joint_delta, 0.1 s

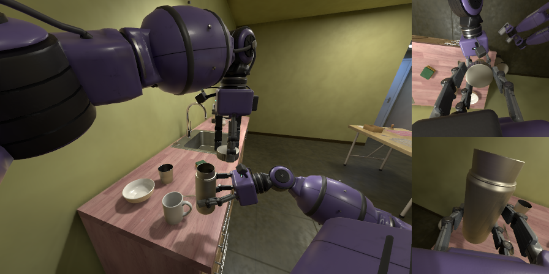R joints -8 63 31 127 119 -41 129, 466 -270 1074, 61 74 -29, 77 -64 0, 66. L joints 146 6 -70 57 -67 102 140, 414 -319 1248, 0 1 -100, -80 60 0, 57. Torso joints 452. Camera 166 -57 1422, 75 -55 -36, -59 -80 0

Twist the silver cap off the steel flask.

R499499502500501499499491 L500501501502501498502491
